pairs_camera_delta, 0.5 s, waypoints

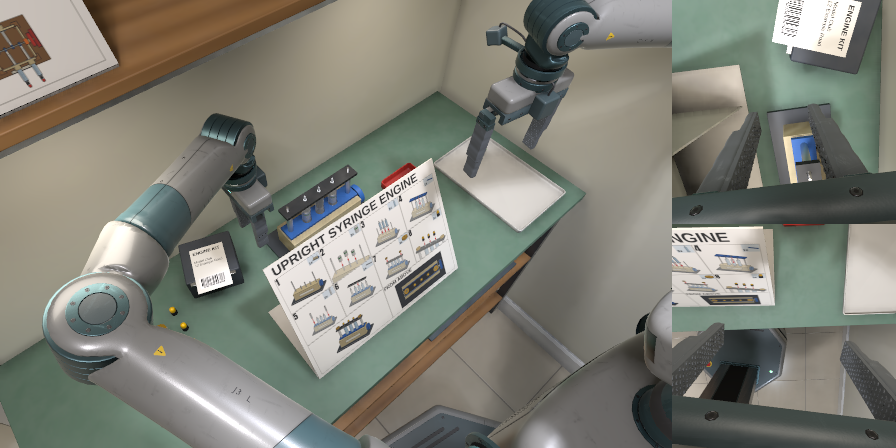R 297 -125 821, 0 56 83, 87 -41 27, 128. L -168 13 930, 0 56 83, -65 -63 43, 52. Base. Camera 977, 0 -56 -83

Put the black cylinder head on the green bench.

R: position x=+1 y=+0 z=+1 rotation rx=+0.0 ry=-0.1 rz=+0.0 | L: position x=+130 y=-111 z=+78 rotation rx=+0.2 ry=+0.1 rz=+0.0 | base forward=+0 left=+0 turn_left=+0.0
